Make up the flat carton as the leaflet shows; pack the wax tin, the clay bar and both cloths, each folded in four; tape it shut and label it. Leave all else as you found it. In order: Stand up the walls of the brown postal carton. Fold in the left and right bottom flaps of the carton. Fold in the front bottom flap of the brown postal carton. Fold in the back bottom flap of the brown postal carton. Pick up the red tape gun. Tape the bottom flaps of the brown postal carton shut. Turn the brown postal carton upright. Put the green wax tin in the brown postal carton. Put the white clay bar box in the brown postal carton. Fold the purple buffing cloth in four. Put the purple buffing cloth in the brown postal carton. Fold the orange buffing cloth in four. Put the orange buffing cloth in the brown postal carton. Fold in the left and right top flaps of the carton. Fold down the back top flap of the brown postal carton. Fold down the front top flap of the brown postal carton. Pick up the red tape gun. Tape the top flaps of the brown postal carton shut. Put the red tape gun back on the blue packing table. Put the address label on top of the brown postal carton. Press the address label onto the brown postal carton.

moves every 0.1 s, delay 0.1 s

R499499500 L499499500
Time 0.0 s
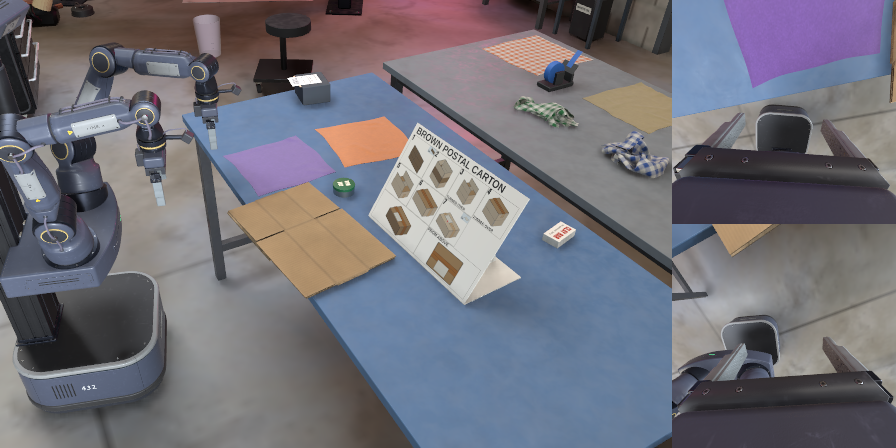C538 R394729576500600500520500402110e318682562 L410745671500600500521500402110e334690693

R499498501 L499498500
R499495501e501496500 L499495500e500496500
R499490501e500491500 L499491501e500491500
R499486500e500485500 L499486501e500485500
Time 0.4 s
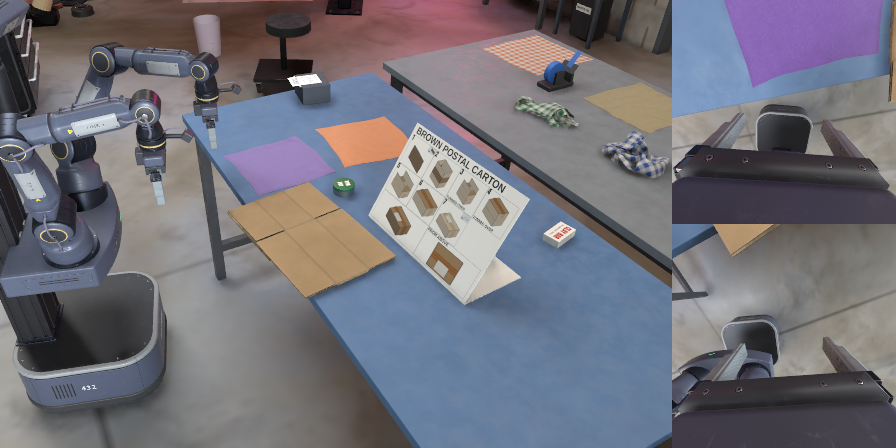C538 R394728576500600500520500402110e318682562 L410743671500600500521500402110e334689692

R499482500e500482500 L499482500e500482500
R499477500e501479500 L499477500e501479500
R499474501e501478500 L499474500e501478500
R499472501e501477501 L499472501e501478500
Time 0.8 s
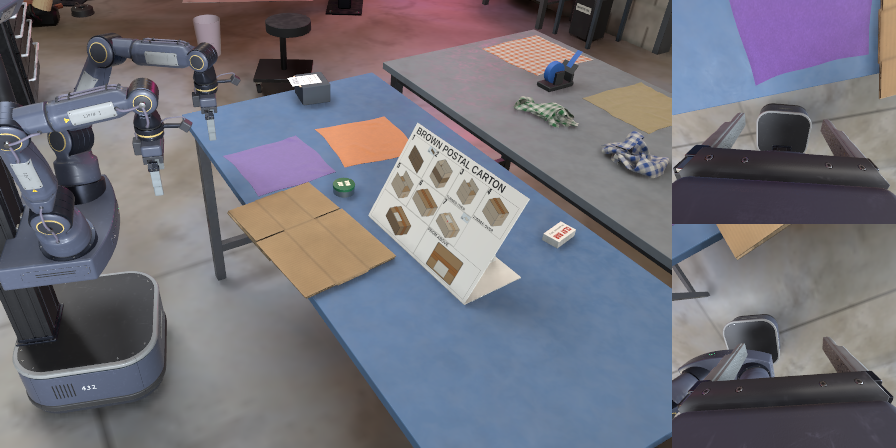C538 R394720576500600500520500402110e318675562 L410735671500600500521500402110e334682692

R499473501e501477501 L499473501e500478500
R499475501e501478500 L499476501e500478500
R498478500e501479500 L499478500e500479500
R499478499e500479500 L499478500e500479500
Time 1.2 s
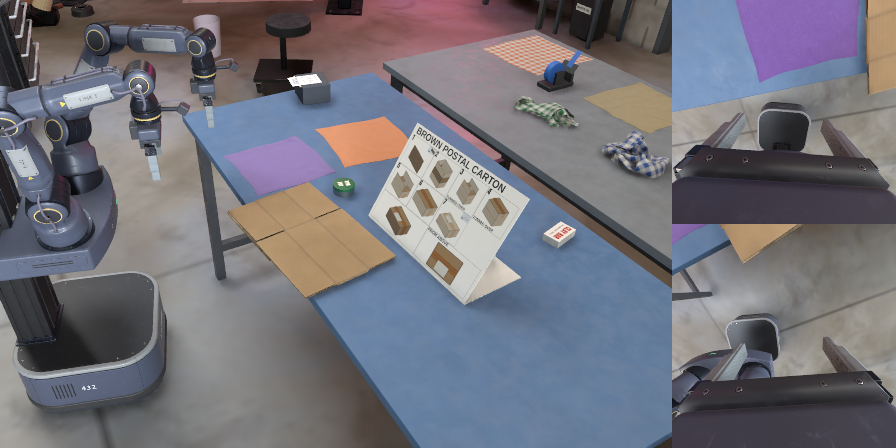C538 R394709576500600500520500402110e318665562 L410725671500600500521500402110e334673692

R499478501e500478500 L499478501e500478500
R499478501e500478500 L499478501e500478500
R498478501e500478500 L499478500e500478500
R498477500e500479500 L499478500e500479500
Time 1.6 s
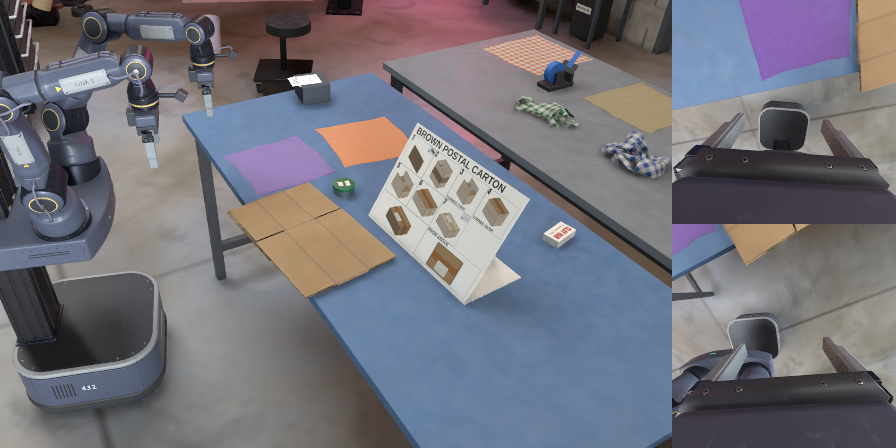C538 R394700576500600500520500402110e318656562 L410716671500600500521500402110e334664692

R499478500e501478500 L499478501e500479500
R499477500e501478500 L499477501e500478500
R499478501e501478500 L498478500e500478500
R499477501e501478500 L498477500e500478500
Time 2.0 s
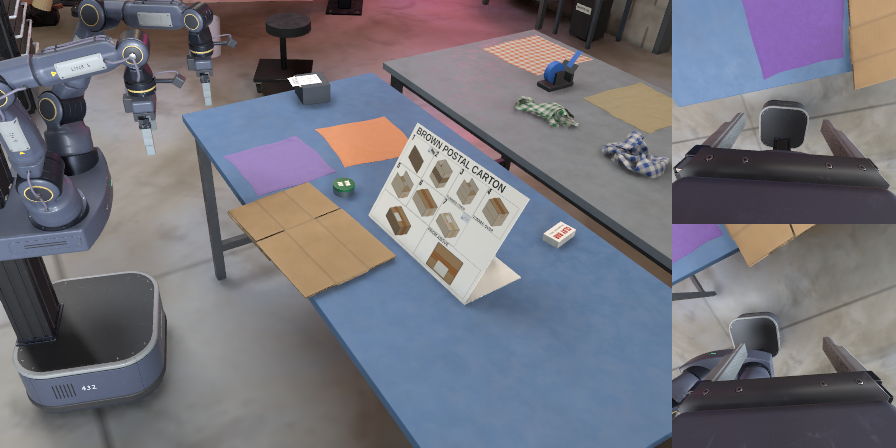C538 R394691576500600500520500402110e318647562 L410707671500600500521500402110e334655692

R499477501e501478501 L499477500e501479500
R499478500e500478500 L499478501e501479500
R498478501e500478500 L499479501e500479500
R498478500e500478500 L499477501e500478500
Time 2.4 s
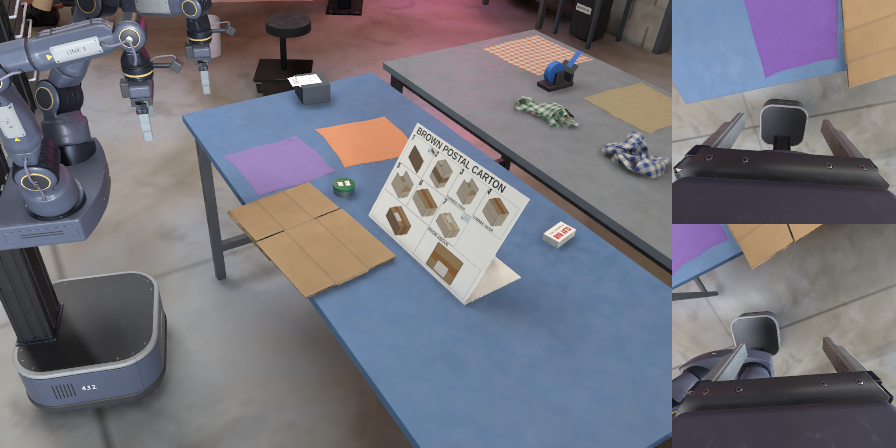C538 R394682576500600500520500402110e318638562 L410698671500600500521500402110e334646692

R498478501e501478500 L499477500e500478500
R499477501e501478500 L499478500e500478500
R499475500e501477500 L499476501e500478500
R499477500e501478500 L498477501e500478500
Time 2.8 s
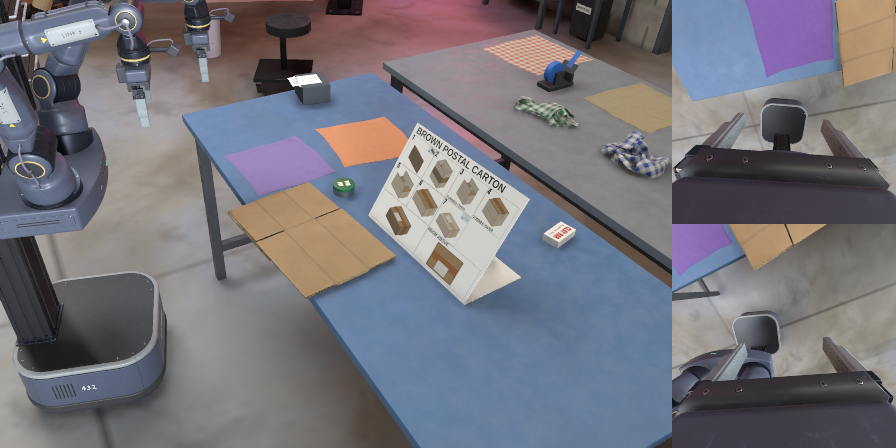C538 R394673576500600500520500402110e318629562 L410689671500600500521500402110e334636692

R499477501e501478500 L498477501e500478500
R499478501e501478501 L499478500e501478500
R499479501e500478500 L499479500e501478500
R498483501e499478500 L499483501e500479500
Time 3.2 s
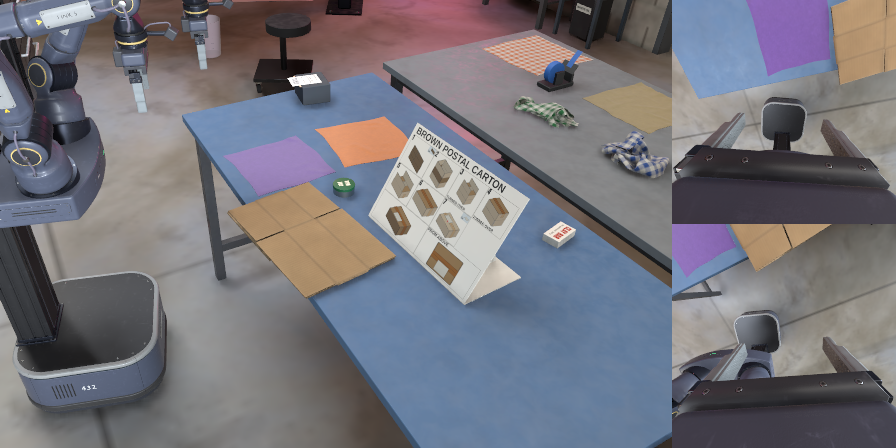C538 R394664576500600500520500402110e318620562 L410679671500600500521500402110e334627692

R498486500e499482500 L498486501e500482500
R499491501e500490500 L498492500e500490500
L499496500
hold
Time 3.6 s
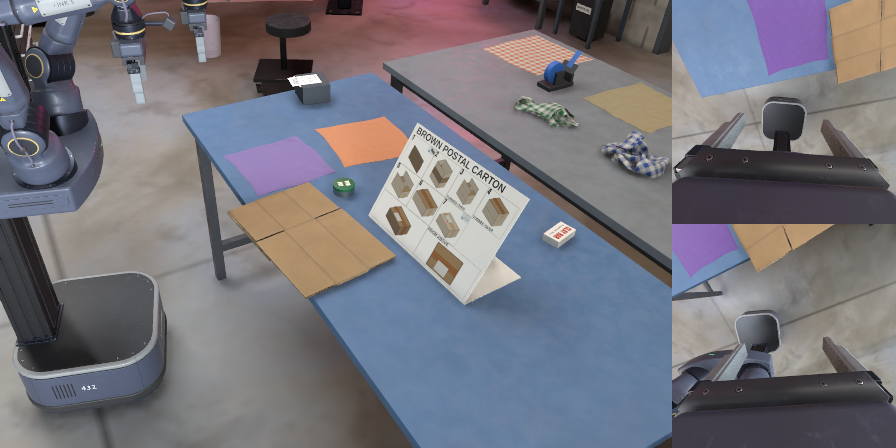C538 R394659576500600500520500402110e318612562 L410675671500600500521500402110e334620692

hold
hold
hold
B501495502
R498499500 B501488505
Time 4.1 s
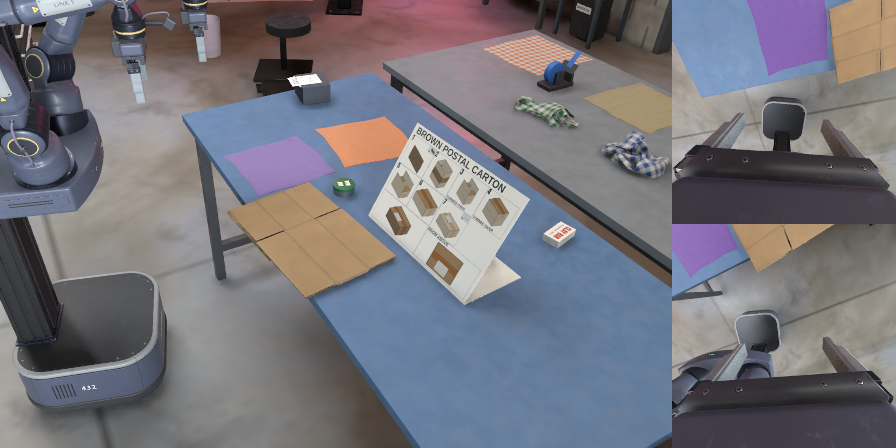C538 R394659576500600500520500402110e318612562 L410675671500600500521500402110e334620692

B502479508
B504471511
B505462514
B506455517
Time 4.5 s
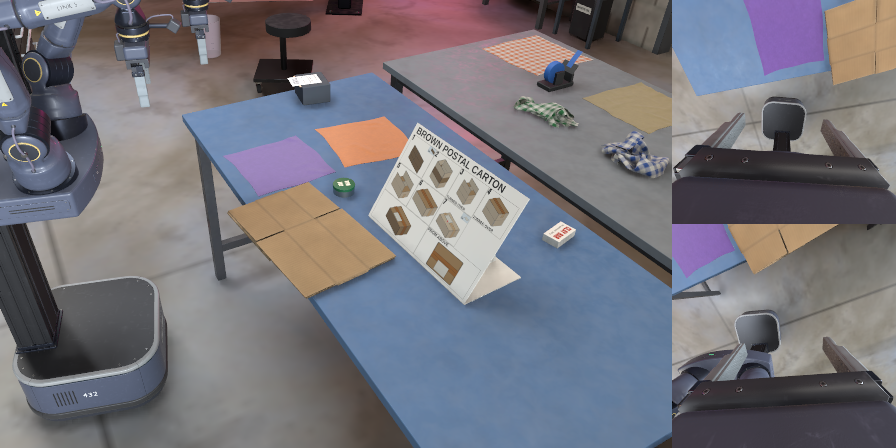C538 R398659570500600500523500403110e322612555 L412675665500600500523500403110e336620686

B507448519
B508443521
B508438523
B509433525
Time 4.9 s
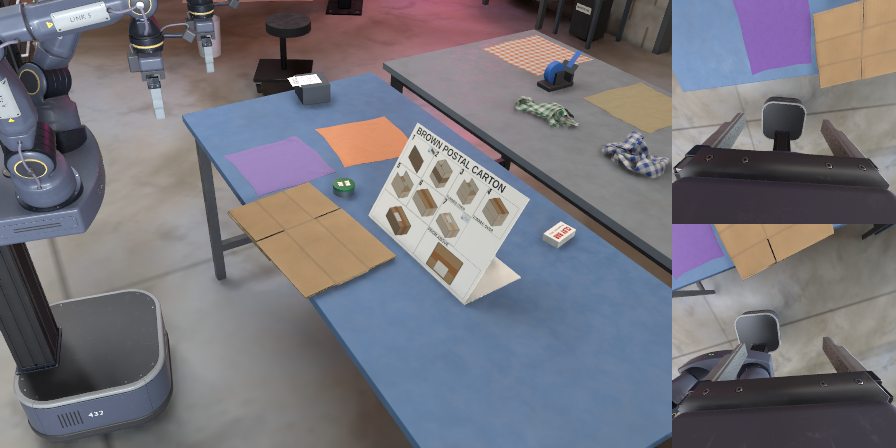C538 R409659556500600500528500404110e333612537 L418675652500600500529500404110e340620669

B510430526
B511427528
B510428528
B510426528
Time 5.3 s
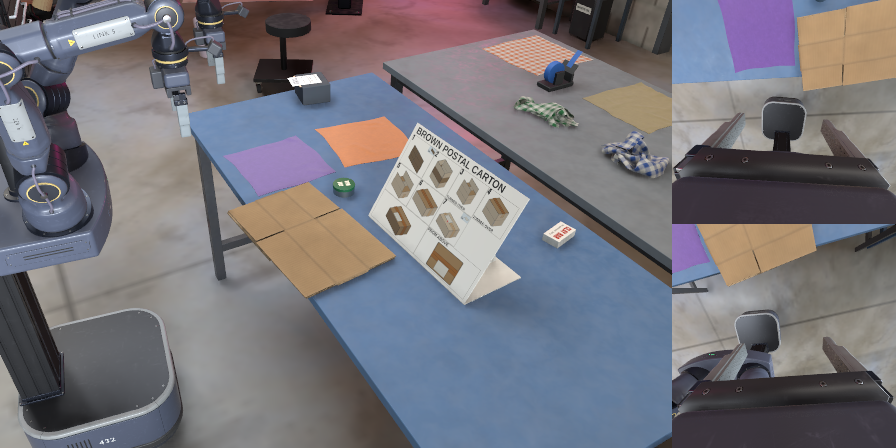C538 R426659538500600500536500407110e351612514 L427675634500600500536500407110e348620646

L498499500 B510428527
B510429526
B510431526
B509437524
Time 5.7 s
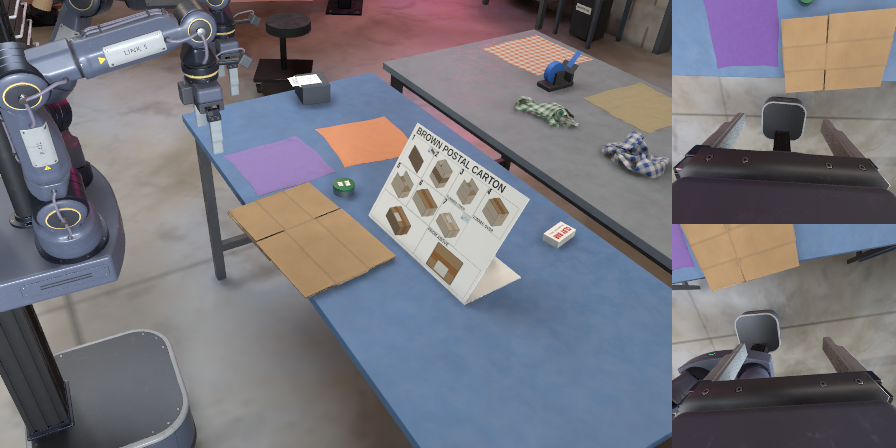C538 R444659520500600500543500410110e371612491 L437675616500600500543500410110e357620622

B508440523
B507446520
B506453518
B506460515
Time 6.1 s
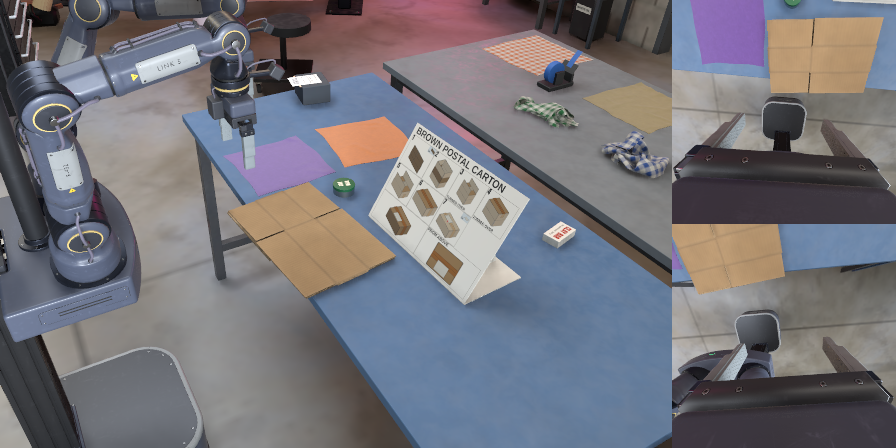C538 R459659508500600500548500412110e389612474 L446675603500600500549500413110e366620604

R498499502 B505467512
B503476509
B502484506
hold
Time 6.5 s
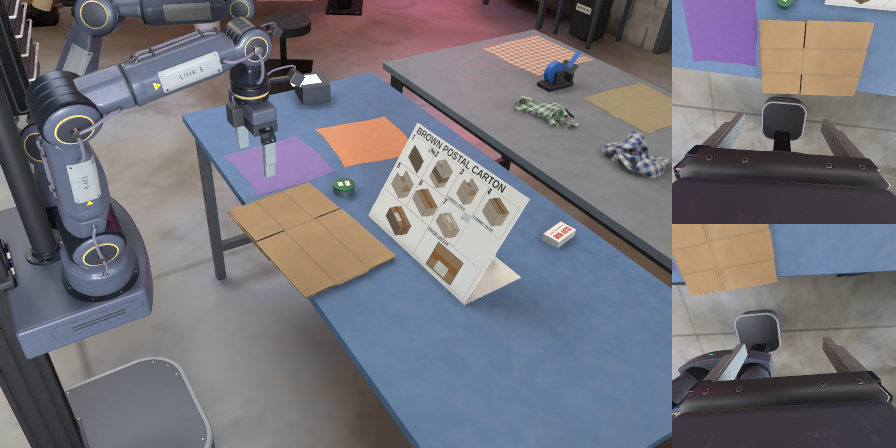C538 R468659502500600500551500414110e400612464 L452675597500600500552500414110e372620593

hold
hold
hold
hold
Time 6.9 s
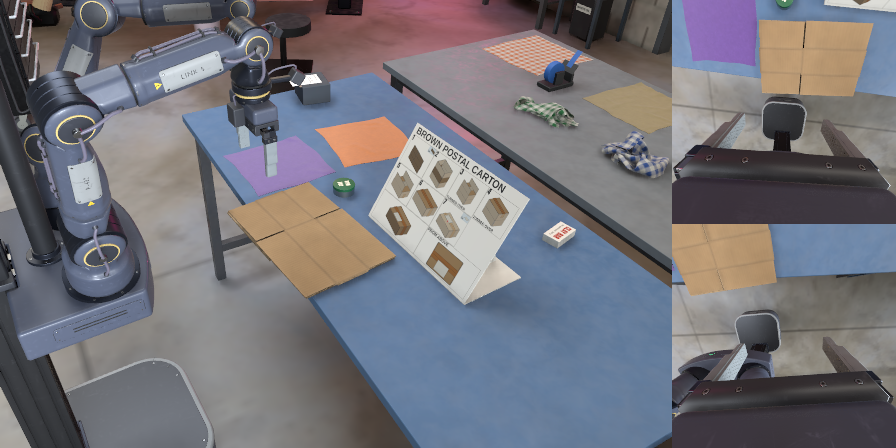C538 R468659502500600500551500414110e401612463 L452675597500600500552500414110e373620592

hold
hold
hold
R506515505500493500496 L498513506500506500496
R514530510500486500492 L498526512500513500492
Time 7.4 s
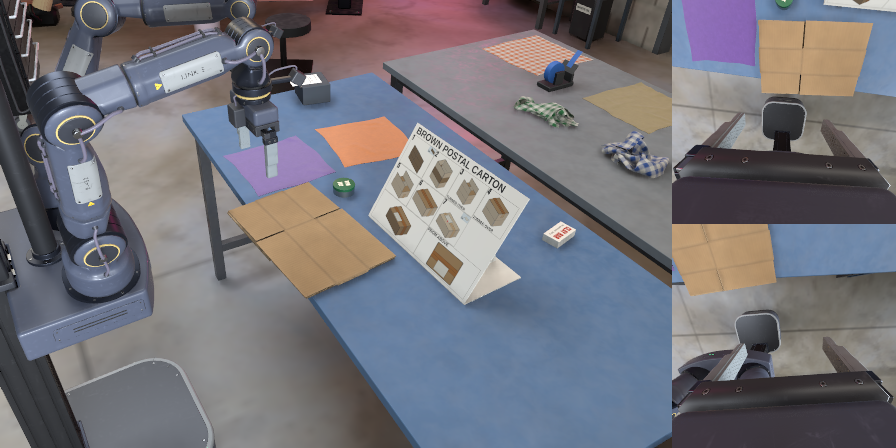C538 R468659502500600500551500414110e401612463 L452675597500600500552500414110e373620592

R519539514500482500500 L499533516500516500500
R519538514500482500488 L499532515500516500488
R518538513500483499500 L498532514500516500500
R518538513500483499497 L498532514500516499494
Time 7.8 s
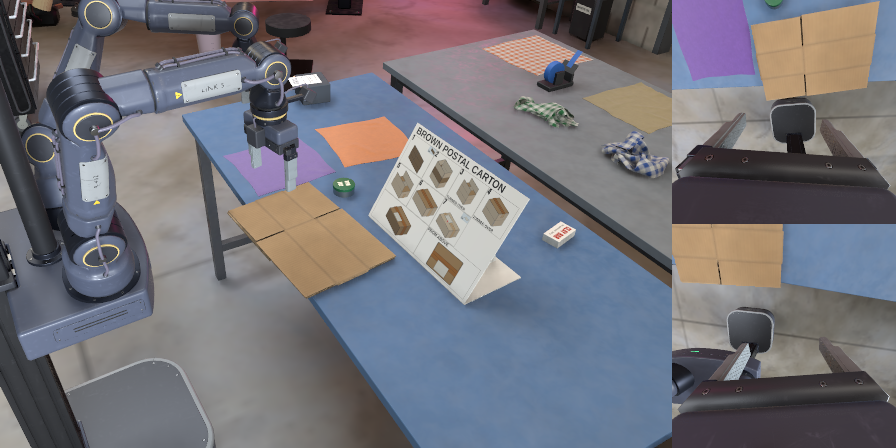C538 R475673507499600500569500428098e408613467 L452687602499600500533500406100e374621596

R518537513500482499500 L499532515500516499500
R519538513500482500496 L499532515500516500497
R519537513501483500500 L499532514500516500500
R519538513501483499496 L498532514500516500496
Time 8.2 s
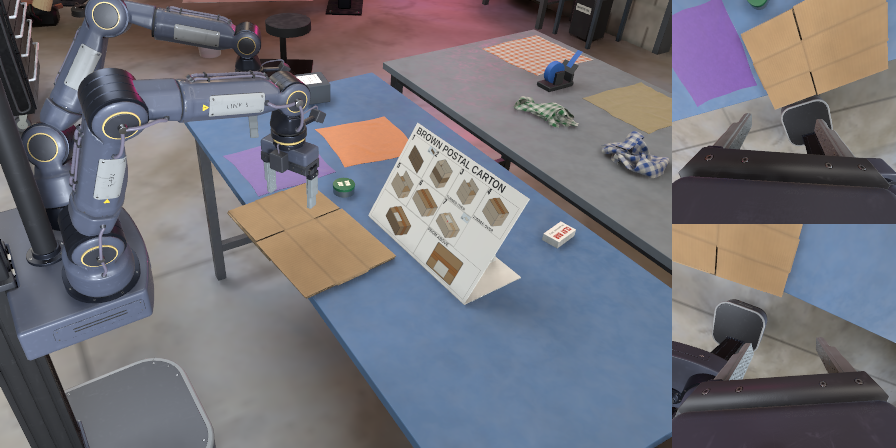C538 R483689512499600499585500447091e418615472 L452701608500600500511500401091e376624600

R518537513500482499500 L498532515500515500500
R518538513500482499496 L498532515500516500496
R519537513500483499500 L499532514500516499500
R518537512500483499496 L498531514500515499496
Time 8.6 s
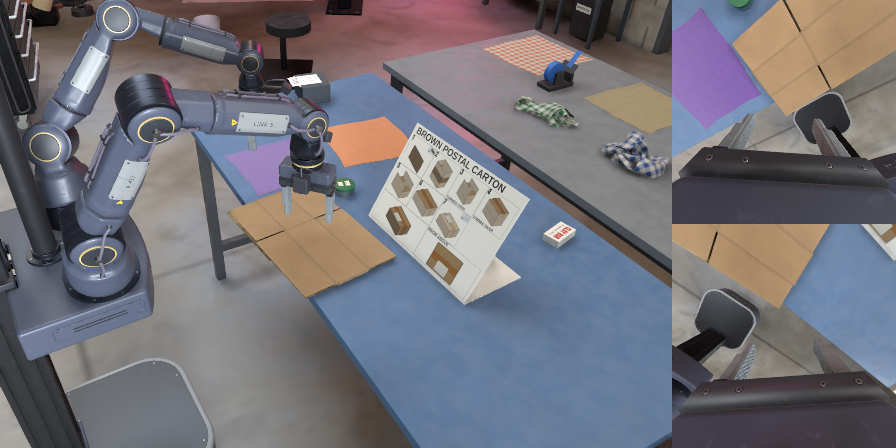C538 R492706518499600500596500471083e429620478 L452715614499600500488500401083e379628605

R518538513500482500500 L498532514500516500500
R519538513501483500496 L499532515500516500496
R519538513501483499500 L499533515500516500500
R519537512500483499497 L499532515500515499496
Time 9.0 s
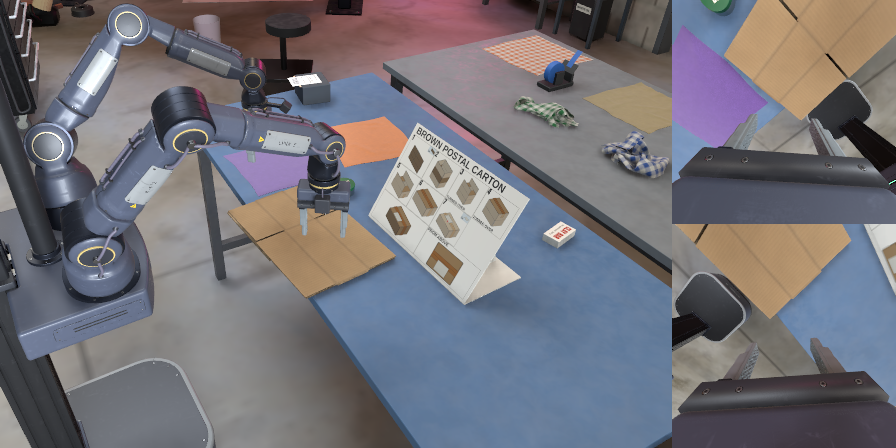C538 R500722523499600500600501496075e441629484 L452728620500600500465500406075e382634611

R519538514500482499500 L498532514500516499500
R519538514500482499496 L498532514500516500496
R519538513500482499500 L499532515500516500500
R518537512500483500496 L499532514500515499497
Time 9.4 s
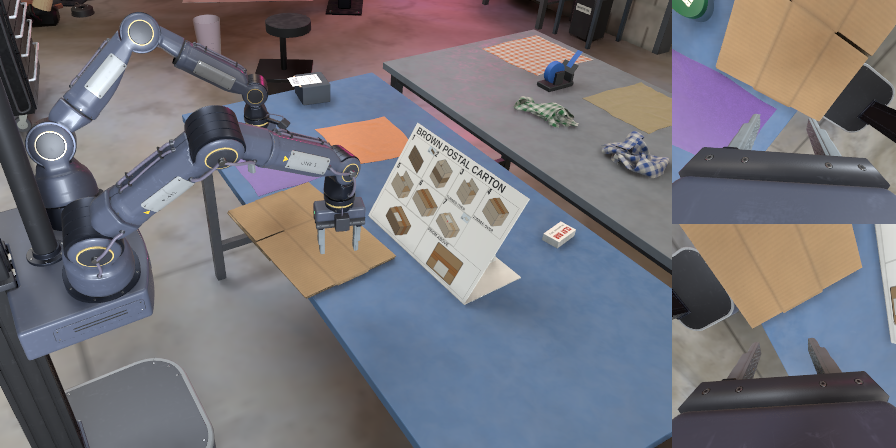C538 R508738528500600500598500521068e452640489 L451742626500600500445500417067e385641617

R518537512500483500500 L498532514500516499500
R519538513501483499496 L499532514500516500496
R519537513501483499500 L499532515501516500500
R517536512500484499500 L498531513501515500500
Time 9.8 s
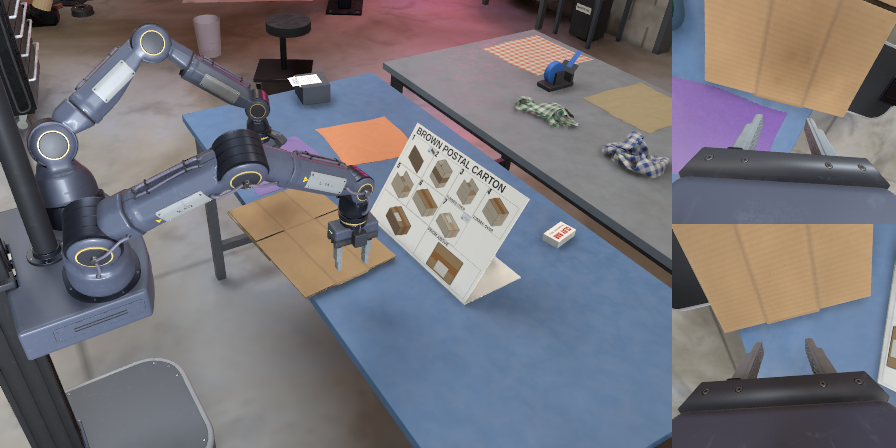C538 R516754533499600500590501544060e461655494 L451755632500600499427500431060e388650622

R510522507500490499500 L499519508500509499500
R503507503500496499500
hold
L499498500500500500500
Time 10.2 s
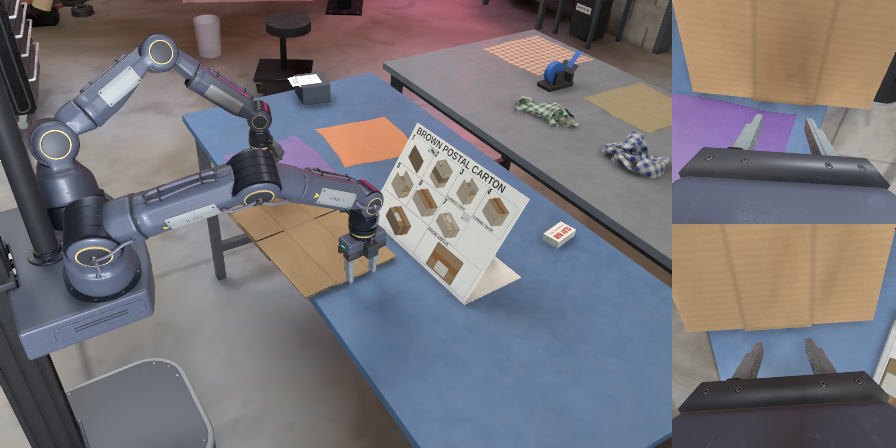C538 R522764537500600500582500558060e465666498 L451764636500600500418500442060e390657625

hold
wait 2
R499499499
L498499500
R499498499 L498498499
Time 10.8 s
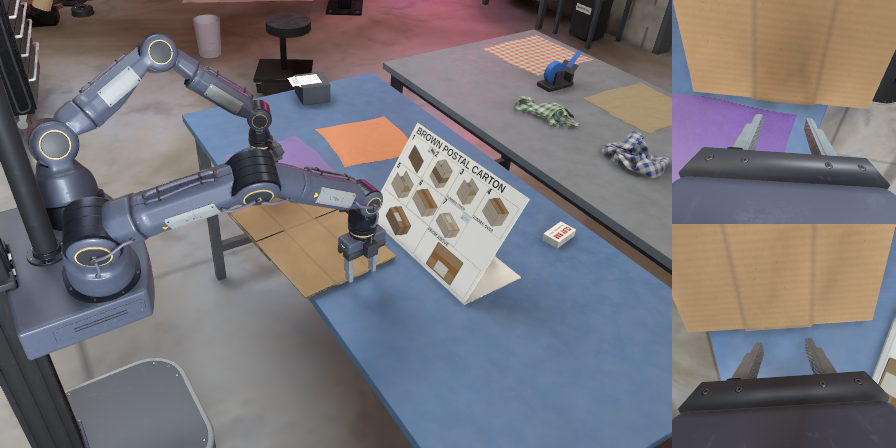C538 R521764537500600500582500558060e465666498 L451764636500600500418500442060e390657625

R498498499
hold
hold
hold
R497503500 L500504499500501500500
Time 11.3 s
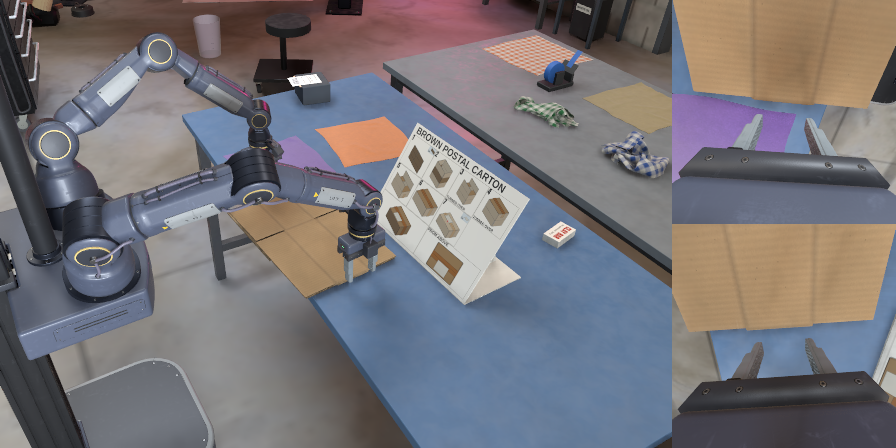C538 R521764537500600500582500558060e465665498 L451764636500600500418500442060e390656625

R495508501500501500500 L502509498
R494511501 L503512497500501500500
R494511501500501500500 L503511497
R495509501 L501510497
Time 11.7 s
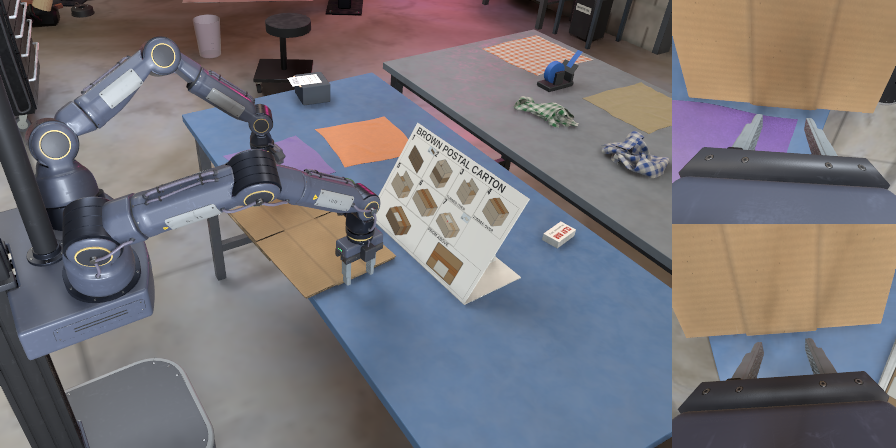C538 R520767537500600500582500557060e465666498 L452768635500600499418499443060e391659625

R497507500 L500508498
R498506501 L500507499
R498506501 L500505500
R498503502 L500503499
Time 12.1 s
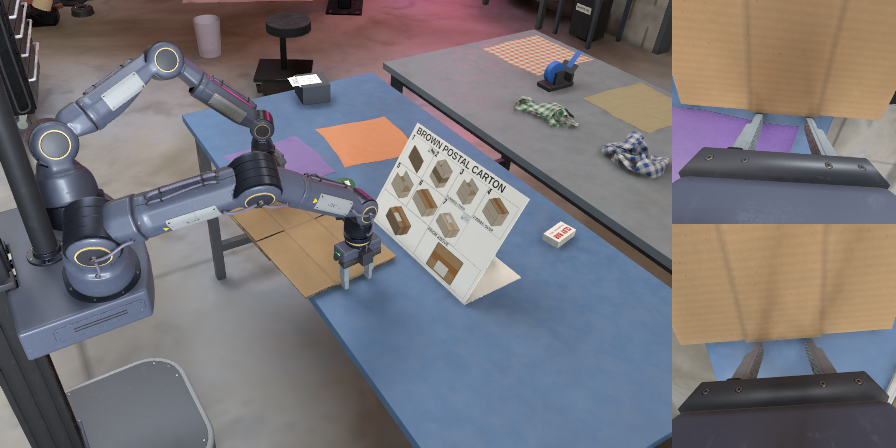C538 R519771537500600500583500556060e465668499 L453771634500600500418500443060e393661625

R498500502
R497499503 L499500498500501500500
R496499503 L500500498
R497498503 L500500498
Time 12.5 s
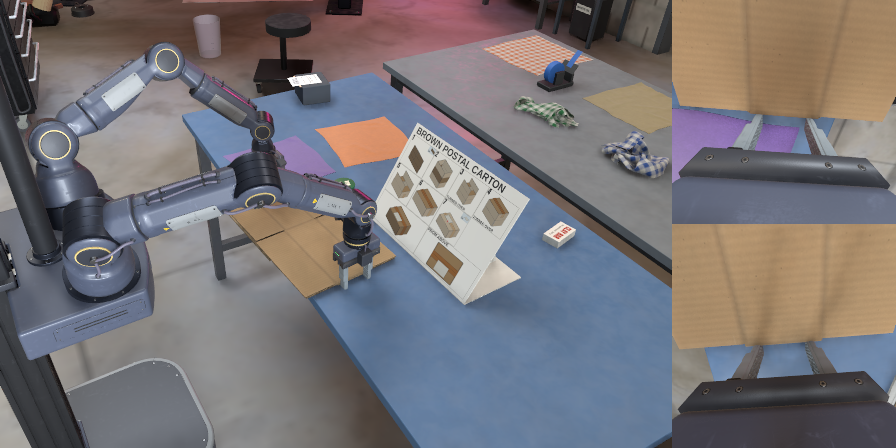C538 R518771538500600500583500556060e465669500 L453772634500600500417500444060e393662625

R497497502
R497495503
R497493503
R497491503
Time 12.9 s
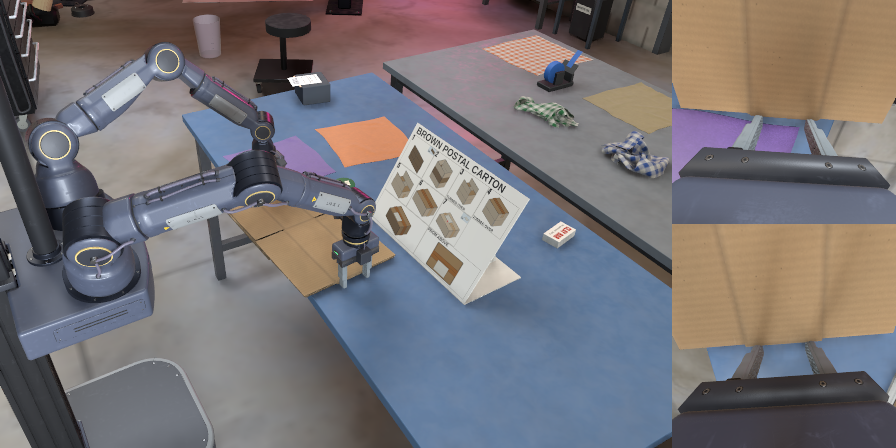C538 R518770539500600499583500556060e465668500 L453772634500600500417500444060e394662625

R497490503
R497488504
R496486505
R495485506
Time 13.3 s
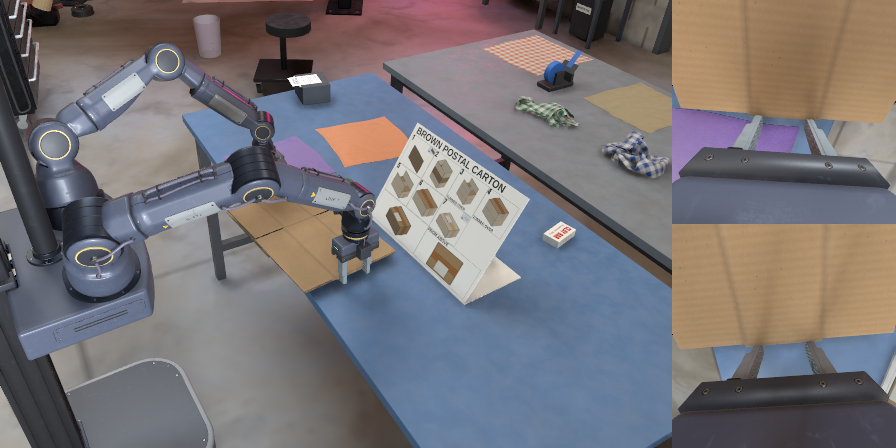C538 R518767539501600499583500556060e464666500 L453772634500600500417500444060e394662625

R495485507 L500500497
R494484507500500499500
R494483508499500499500
R493481510498499498500
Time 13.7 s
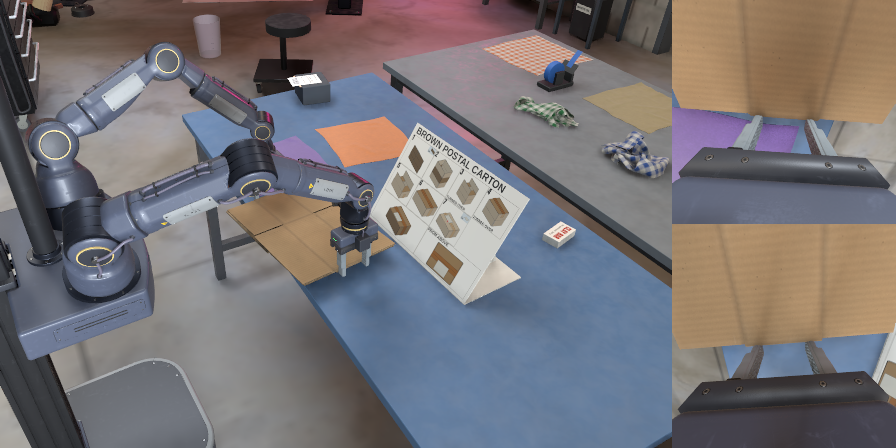C538 R517761540502600498583500556060e463661500 L453772635499600501417500444060e394662625

R491481512498499498500
R490481514498500498500 L501500495497500498500
R489482515498500499500 L502500494496500497500
R488485516499500499500 L503499494495500496500
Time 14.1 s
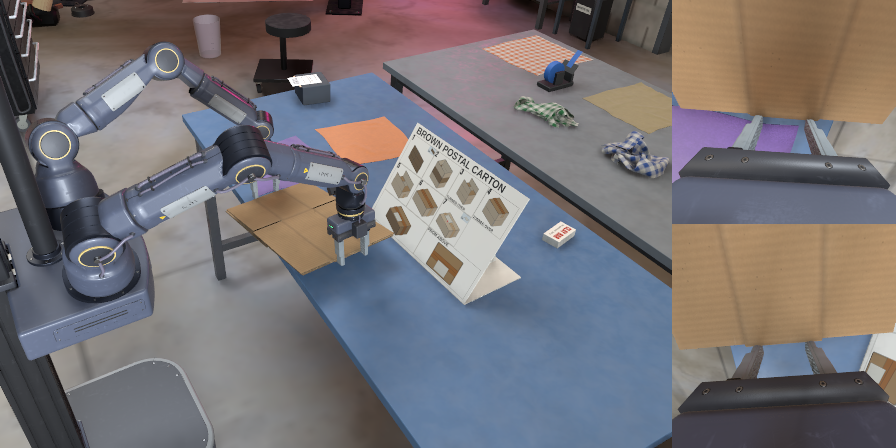C538 R516753541506599492583500556060e460656503 L452772635500600500417500444060e393662625

R488488515500500500500 L504499492494500496500
R488490516501500501500 L505499491493500495500
R489491515500499501500 L505499491493500496500
L502499495495500497500
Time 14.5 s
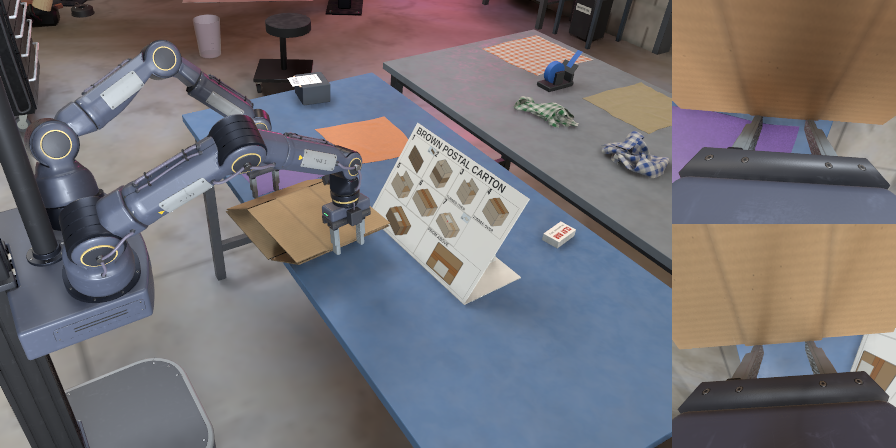C538 R514748545508599489583500556060e458652505 L452771635504600495417500444060e391662628

R495499506501500501500
R495501505502500501500
R495501505
hold
R495501505
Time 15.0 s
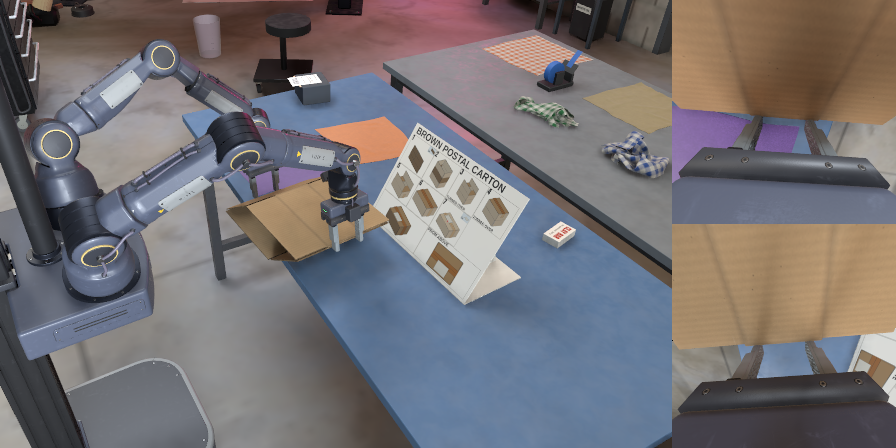C538 R513747546508599488583500556060e457651506 L452771635505600493417500444060e389663630

R493497509 L502499494497500498500
R490492513
R488489516 L503500494496500497500
R487490516 L503500494496500497500
R487493517 L503499494495500497500
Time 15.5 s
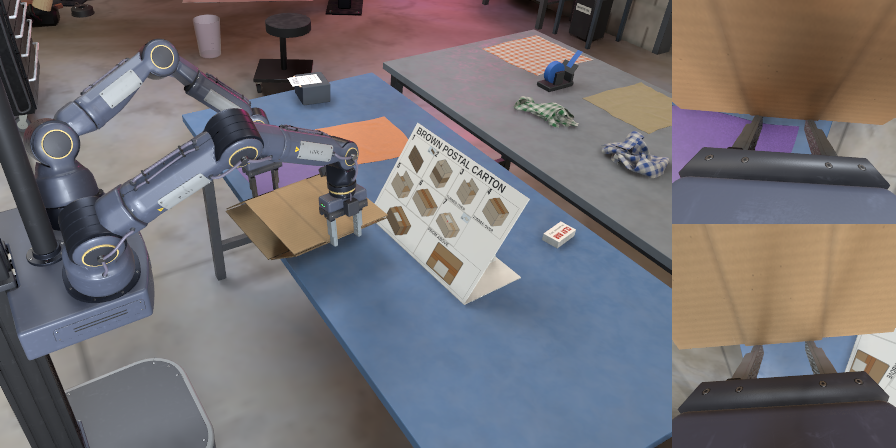C538 R512743548508599488583500556060e456649507 L452771635507599491418500443060e388663631

R487494517 L503499494495500497500
R486496518 L503499494494500496500
R485497519 L503499494493501495500
R486497519500500500500 L503499494492501495500
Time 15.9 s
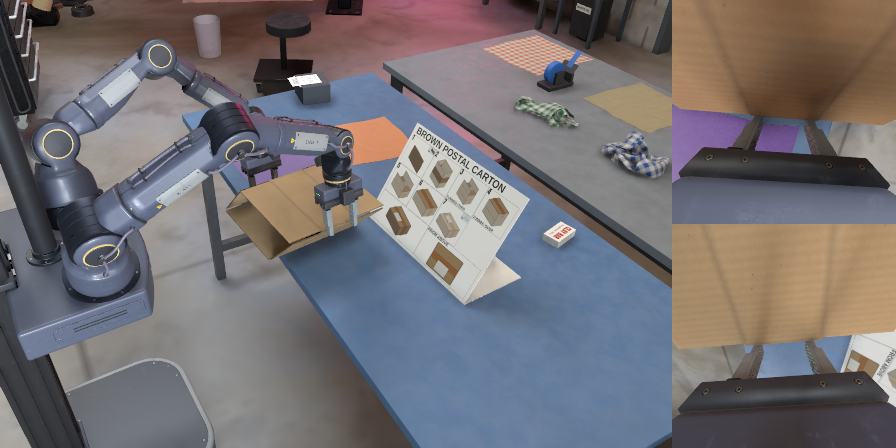C538 R509739552509599488583500556060e454647509 L452771635510598486418500443060e386664634

R486497518498500499500 L502499494492500495500
R489493513497500498500 L500499496492500495500
R489493513497500498500 L500499497493500495500
R489494513496500497500 L500499497493500496500
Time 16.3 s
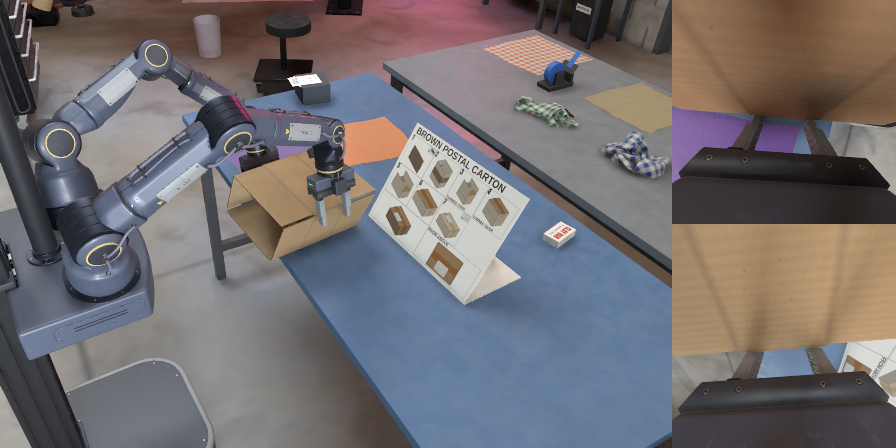C538 R505737558510598486583500556060e451646513 L453771634517596476417500444060e382667638

R489495513496500497500 L500499497493500496500
R489495513496500497500 L500499497492500495500
R489495513496500498500 L500499498493500495500
R489494514495500497500 L500499498493500496500
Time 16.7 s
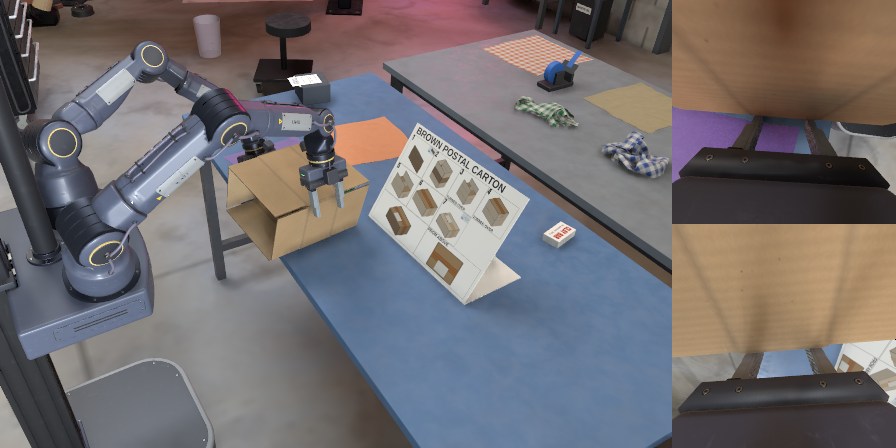C538 R501734564514597480583499556060e448645519 L453771634523592467417500444060e377670642

R489494514495500497500 L500499498493500496500
R489495514496500497500 L500499498493500495500
R489496513496500497500 L500499498493500495500
R489497513496500497500 L500499498493500496500
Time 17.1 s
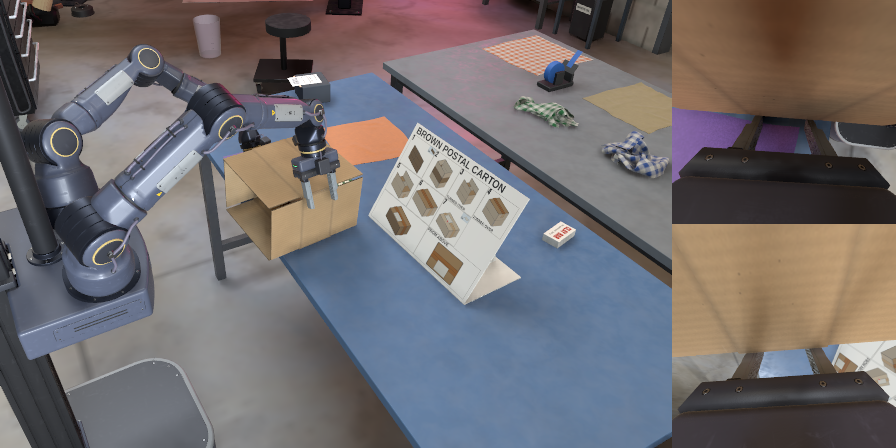C538 R497732570518595474583500556060e445646525 L453770634528587459417500444060e373674646

R489498514496500498500 L500499498493500496500
R490499514 L499499499494500496500
R490500513499499499500 L500499499494500496500
R490500513 L500499498493500496500
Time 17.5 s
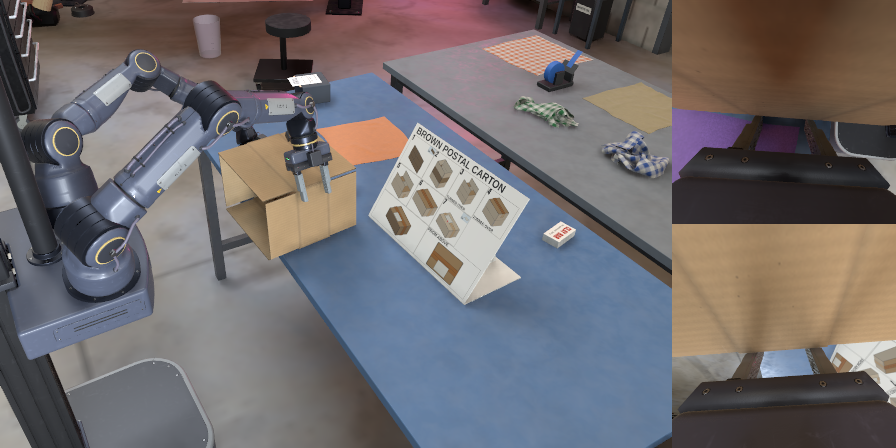C538 R493731576521593469583500556060e442648532 L453770633533581451417500444060e369679649

R490501513 L500499498493500496500
R493501508 L500499499496500497500
R497500502
L499500498
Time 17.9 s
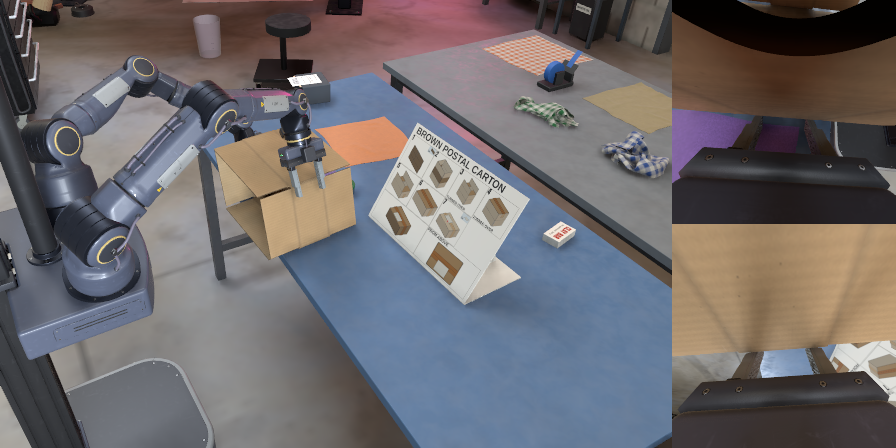C538 R489732581521593469582500557060e440649535 L454770633537575445417500444060e367684651

hold
hold
hold
R503498493
